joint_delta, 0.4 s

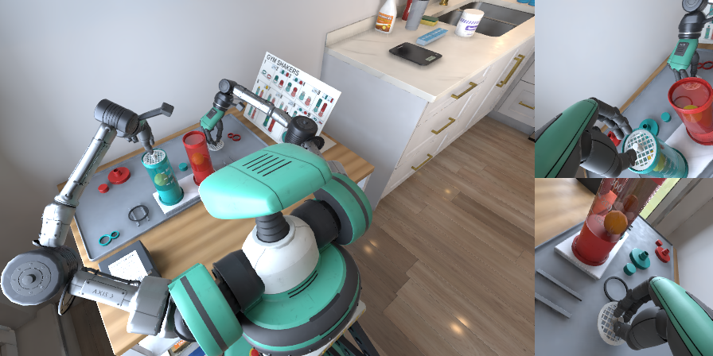R joints 114 26 -77 46 116 -89 -68, 684 -140 59, -1 -1 -100, -1 100 -1, 4, tips 15 37 124, 23 56 125, 6 57 125, -10 43 56, -22 41 51. L joints 142 45 -80 101 90 -86 43, 565 114 259, 6 -3 -100, -96 26 -6, 22, tips 15 -29 124, 24 -65 125, 6 -66 125, -10 -40 66, -21 -39 60. Torso joints 83. Base. Camera -116 193 786, 53 -39 -75, -61 -79 -2

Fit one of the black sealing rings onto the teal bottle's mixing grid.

R505497503494499494502496t502509497i499495498m501496498r500500501l501499501 Lt500500500i500500500m500500500r500500500l500500500 B500500500
